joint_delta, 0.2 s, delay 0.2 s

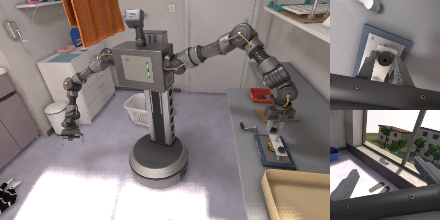R joints 35 56 -87 80 30 35 -142, 538 -302 707, 60 80 -7, 74 -52 41, 110. L joints -9 121 -47 77 -37 42 107, 248 800 904, 0 0 -100, -35 94 0, 35. Torso joints 631. Base. Camera 1077 644 1514, -74 -37 -56, -41 91 -7

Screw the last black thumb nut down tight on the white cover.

L500501500500500501500465 B500500500
